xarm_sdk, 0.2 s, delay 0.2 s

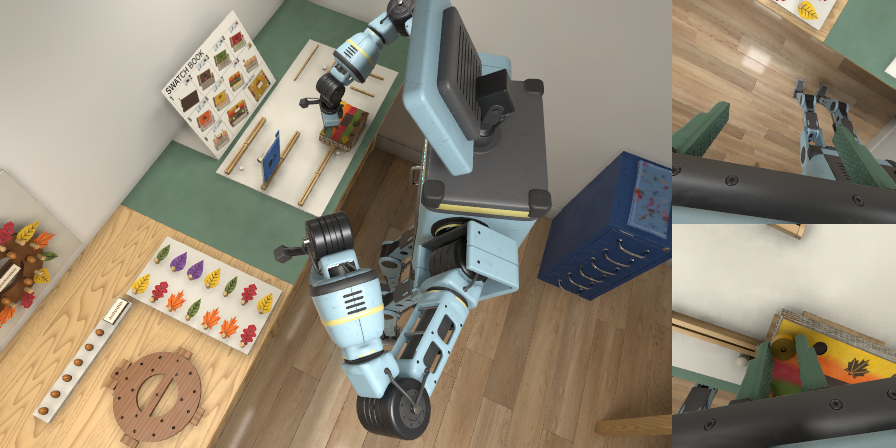R 378 -353 865, 0 0 -100, 34 -94 0, 25. L 283 320 1228, -1 0 -100, 0 -100 0, 110. Base. Camera 260 647 2120, 2 -46 -89, -98 -16 6
right.set_servo_cartesian([377.9, -352.7, 864.7, 179.8, 0.1, 19.6])
right.set_gripper_position(190)
left.set_servo_cartesian([282.6, 319.6, 1228.3, 179.9, 0.3, 0.0])
left.set_gripper_position(850)
base.move(0.0, 0.0, 0.0)

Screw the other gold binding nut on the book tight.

right.set_servo_cartesian([378.5, -352.0, 864.7, 179.8, 0.1, 0.8])
right.set_gripper_position(0)
left.set_servo_cartesian([282.4, 319.6, 1228.5, 179.9, 0.3, 0.0])
